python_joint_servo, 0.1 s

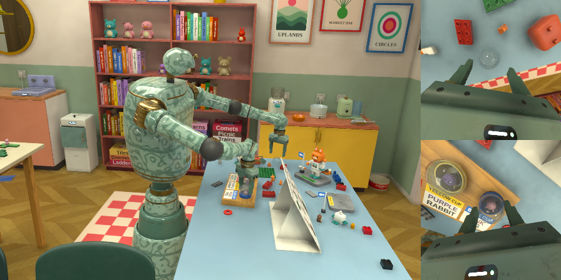R joints 79 15 -98 86 101 -92 47, 457 -38 849, -1 0 -100, 81 -59 0, 56. L joints 69 45 -67 41 102 -93 -89, 553 501 848, 0 1 -100, -93 36 1, 76. Torso joints 349. Base. Camera 683 -1468 1590, -26 91 -33, 96 28 2
right.servo_j([1.376, 0.270, -1.706, 1.503, 1.767, -1.608, 0.823])
right.gripper.move(0.056)
left.servo_j([1.198, 0.779, -1.163, 0.714, 1.783, -1.620, -1.556])
left.gripper.move(0.076)
torso.move(0.349)
base.move(0.000, 0.000, 0.000)

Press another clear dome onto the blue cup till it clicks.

right.servo_j([1.366, 0.271, -1.708, 1.500, 1.754, -1.599, 0.819])
right.gripper.move(0.051)
